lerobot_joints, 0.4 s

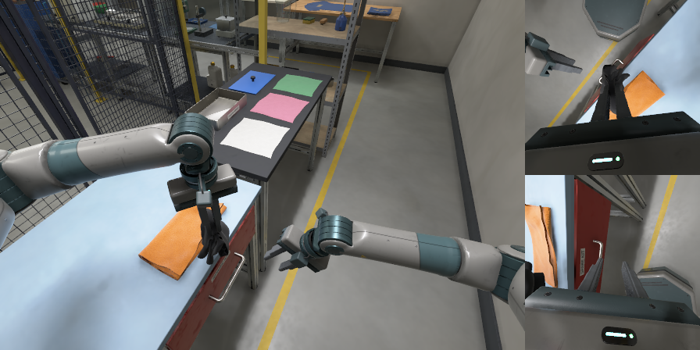R joints 46 40 -78 118 -134 59 102, 506 -55 847, 23 46 -86, -38 -77 -52, 45. L joints 76 31 -79 120 81 -99 109, 501 103 1032, 0 0 -100, -38 92 0, 12. Torso joints 815. Base. Camera 139 -4 1545, 73 -3 -69, -4 -100 0
{"right_j1.pos": 45.8, "right_j2.pos": 40.0, "right_j3.pos": -77.7, "right_j4.pos": 117.7, "right_j5.pos": -133.9, "right_j6.pos": 59.2, "right_j7.pos": 102.2, "right_grip.pos": 35, "left_j1.pos": 76.1, "left_j2.pos": 31.3, "left_j3.pos": -78.9, "left_j4.pos": 119.7, "left_j5.pos": 81.2, "left_j6.pos": -99.0, "left_j7.pos": 109.0, "left_grip.pos": 9, "t1.pos": 814.6, "forward.pos": 0.0, "left.pos": 0.0, "turn_left.pos": 0.0}

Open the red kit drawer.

{"right_j1.pos": 37.8, "right_j2.pos": 30.1, "right_j3.pos": -78.6, "right_j4.pos": 110.6, "right_j5.pos": -147.1, "right_j6.pos": 52.6, "right_j7.pos": 106.1, "right_grip.pos": 35, "left_j1.pos": 76.2, "left_j2.pos": 31.3, "left_j3.pos": -78.8, "left_j4.pos": 119.7, "left_j5.pos": 81.3, "left_j6.pos": -99.0, "left_j7.pos": 108.9, "left_grip.pos": 5, "t1.pos": 814.1, "forward.pos": 0.0, "left.pos": 0.0, "turn_left.pos": 0.0}
